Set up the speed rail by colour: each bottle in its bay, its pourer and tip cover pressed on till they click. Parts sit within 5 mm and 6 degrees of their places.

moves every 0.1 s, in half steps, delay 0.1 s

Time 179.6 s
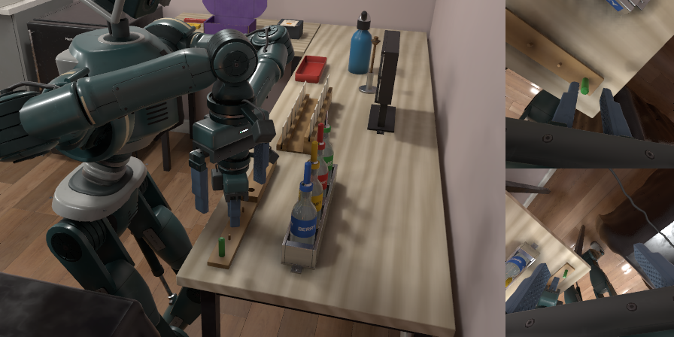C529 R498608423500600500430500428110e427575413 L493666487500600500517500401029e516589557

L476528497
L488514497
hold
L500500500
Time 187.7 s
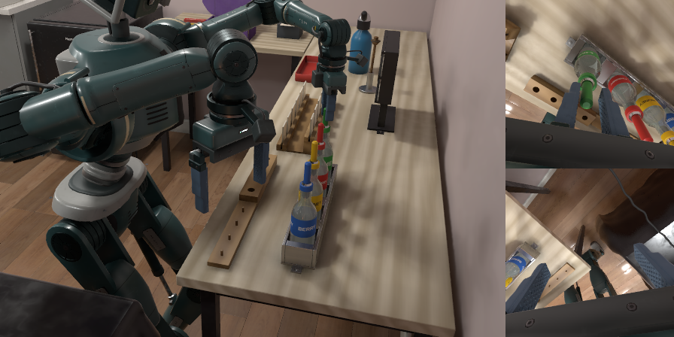C529 R498608423500600500430500428110e427575413 L552637565500600500517500401026e515582631

L494458504
L488444509
L469442525
L450448540
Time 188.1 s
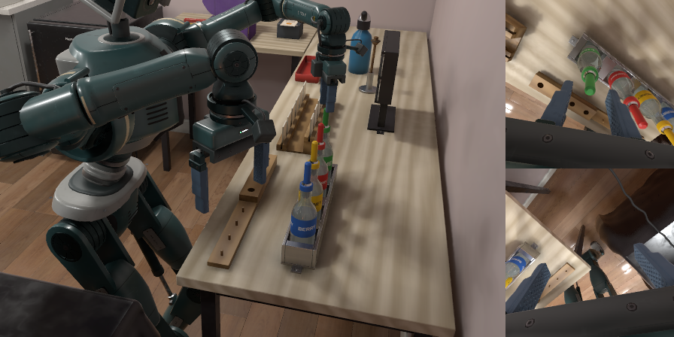C529 R498608423500600500430500428110e427575413 L551629566500600500517500401049e514580632

L438460551
L433472555e453500560
L433478553e453504556
L442480547e458508548
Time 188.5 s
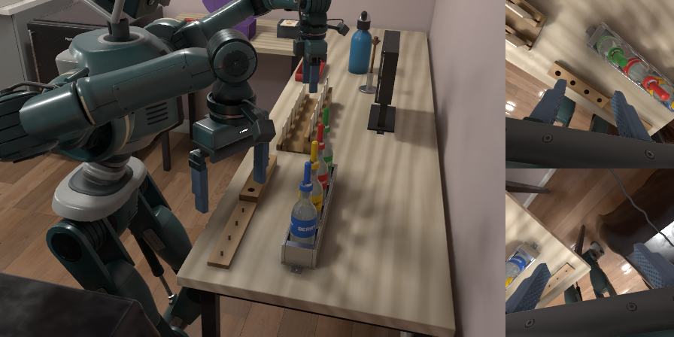C529 R498608423500600500430500428110e427575413 L538620576501600500517500401060e506578643

L458486534
L473492521
L488498507
hold
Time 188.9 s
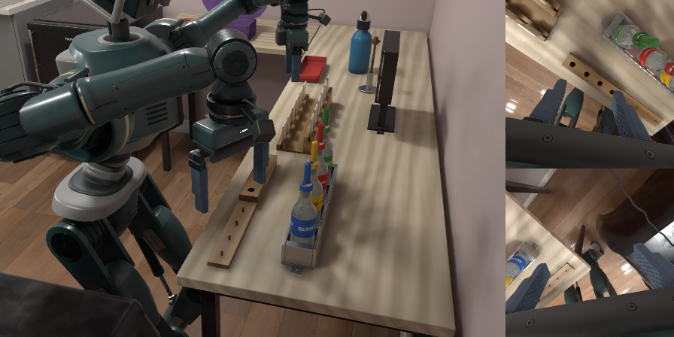C529 R498608423500600500430500428110e427575413 L529617584501600500517500401060e499580651

hold
hold
hold
hold
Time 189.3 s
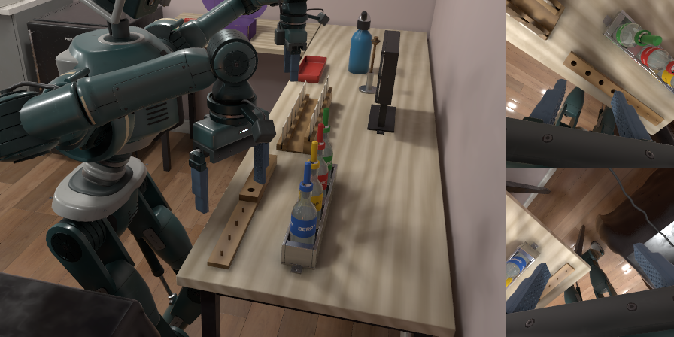C529 R498608423500600500430500428110e427575413 L529617584500600500517500401060e499580651

L500500500
hold
hold
hold
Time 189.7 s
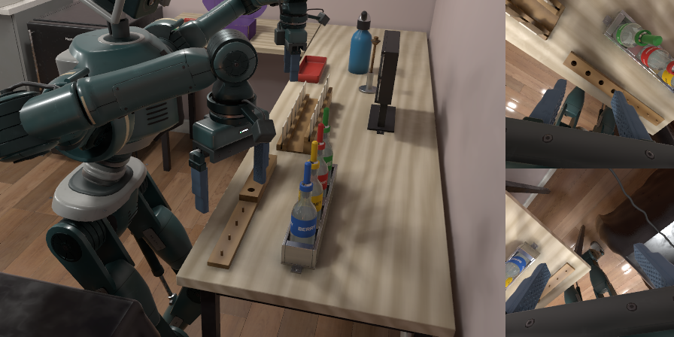C529 R498608423500600500430500428110e427575413 L529617584500600500517500401060e499580651

hold
hold
hold
hold
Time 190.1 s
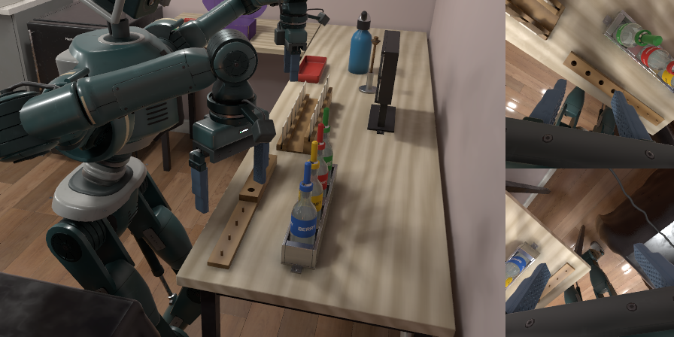C529 R498608423500600500430500428110e427575413 L529617584500600500517500401060e499580651

done
